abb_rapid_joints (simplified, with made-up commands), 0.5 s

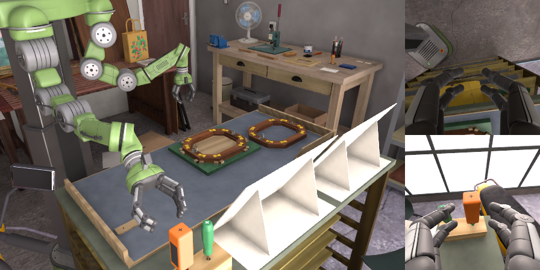R joints 27 22 53 28 158 48 -92, 746 -566 1105, 73 -50 -47, -56 -83 0, 62, tips 19 -40 147, 18 39 146, -18 39 146, -18 -38 146. L joints 38 -27 78 67 110 160 -60, 368 423 985, 0 0 -100, 67 75 0, 32, tips 19 24 146, 18 -24 147, -18 -24 147, -18 24 147. Torso joints 773. Base. Camera 1038 -1098 1633, -31 83 -46, 94 34 -2
T_ROB_R: MoveAbsJ [26.9,21.7,53.1,27.9,157.7,48.1,-91.9], v10, fine, tool0;
T_ROB_R: g_MoveTo 62.1;
T_ROB_R: Set_thumb [18.6,-39.5,146.6];
T_ROB_R: Set_index [18.4,38.6,146.3];
T_ROB_R: Set_middle [-18.4,39.1,146.4];
T_ROB_R: Set_ring [-18.4,-38.4,146.4];
T_ROB_L: MoveAbsJ [38.5,-27.3,77.8,66.6,110.2,159.5,-60.2], v10, fine, tool0;
T_ROB_L: g_MoveTo 32.3;
T_ROB_L: Set_thumb [18.8,24.1,146.5];
T_ROB_L: Set_index [18.4,-24.2,146.7];
T_ROB_L: Set_middle [-18.4,-24.0,146.6];
T_ROB_L: Set_ring [-18.4,24.4,146.6];
Set_torso [772.6];
Set_base [0.0,0.0,0.0];

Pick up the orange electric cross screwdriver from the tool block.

T_ROB_R: MoveAbsJ [27.1,39.6,34.5,19.3,157.9,37.6,-85.6], v150, fine, tool0;
T_ROB_R: g_MoveTo 61.9;
T_ROB_R: Set_thumb [18.6,-40.0,146.6];
T_ROB_R: Set_index [18.4,38.7,146.3];
T_ROB_R: Set_middle [-18.4,39.4,146.3];
T_ROB_R: Set_ring [-18.4,-38.6,146.2];
T_ROB_L: MoveAbsJ [38.6,-27.4,77.9,66.7,110.2,159.5,-60.3], v10, fine, tool0;
T_ROB_L: Set_index [18.4,-24.4,146.0];
T_ROB_L: Set_middle [-18.4,-23.9,146.6];
T_ROB_L: Set_ring [-18.4,24.9,146.5];
Set_base [-0.1,0.0,0.0];
